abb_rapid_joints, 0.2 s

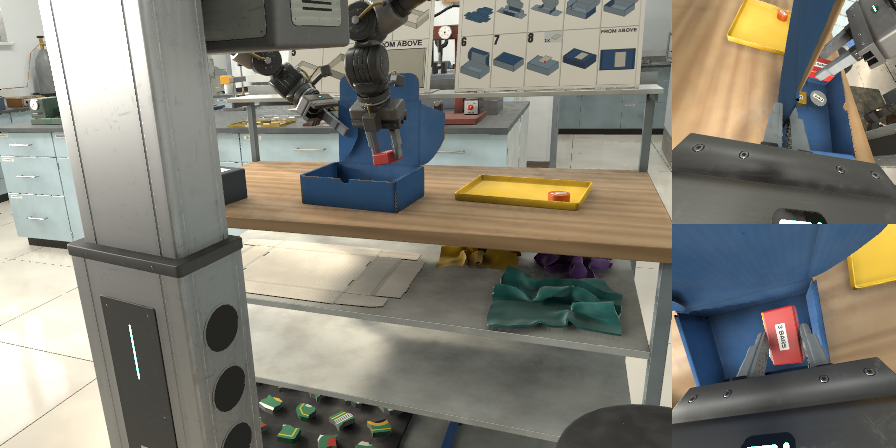R joints 86 2 -116 99 -67 -30 6, 517 -41 114, 39 0 -92, 1 -100 0, 42. L joints 80 30 -116 71 -14 40 -120, 595 109 149, -6 -82 -56, -100 4 4, 6. Torso joints 836. Base. Camera -595 -582 331, 81 50 -29, 51 -86 -5
T_ROB_R: MoveAbsJ [86.4,2.4,-115.8,98.6,-67.1,-29.9,5.6], vmax, fine, tool0;
T_ROB_R: g_MoveTo 41.6;
T_ROB_L: MoveAbsJ [79.7,30.3,-116.1,71.5,-14.0,40.3,-120.4], vmax, fine, tool0;
T_ROB_L: g_MoveTo 6.2;
Set_torso [836.2];
Set_base [0.0,0.0,0.0];

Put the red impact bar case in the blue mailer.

T_ROB_R: MoveAbsJ [84.5,-6.5,-114.4,85.9,-66.8,-26.7,2.6], vmax, fine, tool0;
T_ROB_R: g_MoveTo 30.4;
T_ROB_L: MoveAbsJ [79.7,30.2,-116.2,71.5,-14.0,40.1,-120.4], vmax, fine, tool0;
T_ROB_L: g_MoveTo 0.0;
